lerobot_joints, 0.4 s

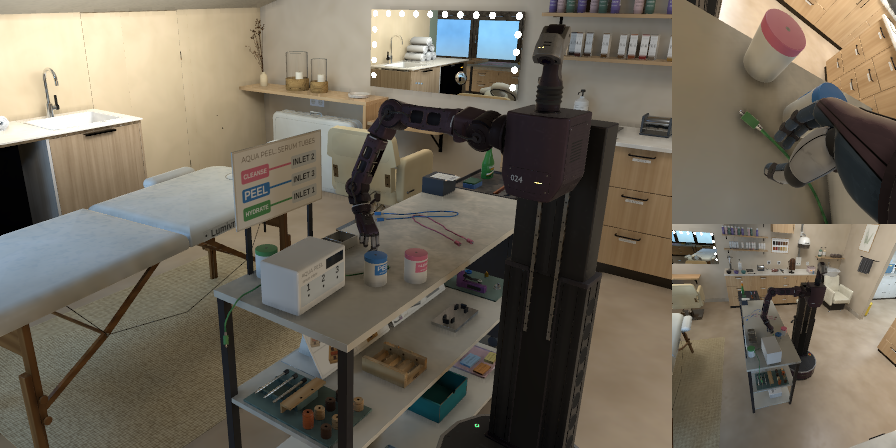R joints -14 97 -60 82 -7 38 33, 175 -501 934, -5 -18 -98, 34 92 -19, 25, tips 13 20 105, 20 59 105, 5 58 105, -8 33 55, -18 32 50. Torso joints 844. Base. Camera 1575 700 1713, -67 -65 -35, -69 72 0
{"j1.pos": -13.5, "j2.pos": 97.0, "j3.pos": -59.7, "j4.pos": 82.4, "j5.pos": -6.8, "j6.pos": 38.4, "j7.pos": 33.1, "grip.pos": 31, "thumb_x.pos": 12.7, "thumb_y.pos": 20.4, "thumb_z.pos": 104.7, "index_x.pos": 19.8, "index_y.pos": 58.8, "index_z.pos": 105.0, "middle_x.pos": 5.5, "middle_y.pos": 57.9, "middle_z.pos": 105.2, "ring_x.pos": -8.2, "ring_y.pos": 33.4, "ring_z.pos": 55.3, "little_x.pos": -18.1, "little_y.pos": 32.3, "little_z.pos": 49.8, "t1.pos": 843.6, "forward.pos": 0.0, "left.pos": 0.0, "turn_left.pos": 0.0}

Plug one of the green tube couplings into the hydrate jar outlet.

{"j1.pos": -17.4, "j2.pos": 96.0, "j3.pos": -57.9, "j4.pos": 82.3, "j5.pos": 1.7, "j6.pos": 47.2, "j7.pos": 25.4, "grip.pos": 31, "thumb_x.pos": 12.8, "thumb_y.pos": 20.4, "thumb_z.pos": 103.9, "index_x.pos": 19.6, "index_y.pos": 58.5, "index_z.pos": 105.1, "middle_x.pos": 5.2, "middle_y.pos": 58.1, "middle_z.pos": 104.9, "ring_x.pos": -8.2, "ring_y.pos": 33.4, "ring_z.pos": 55.1, "little_x.pos": -18.0, "little_y.pos": 32.3, "little_z.pos": 49.9, "t1.pos": 842.1, "forward.pos": -0.1, "left.pos": 0.0, "turn_left.pos": 0.0}
